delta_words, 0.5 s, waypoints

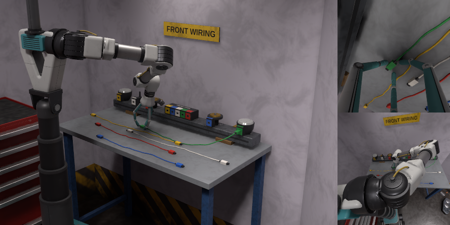R -151 866 2312, -20 96 20, -58 5 -82, 39, tips 0 -26 200, 22 13 199, -22 13 199. Base. Camera 885, 0 32 95, 100 0 0

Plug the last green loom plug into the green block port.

R left 1 down 6 away 1 tipaway 0 close 7t500505500i496498501m505498500 B500500500
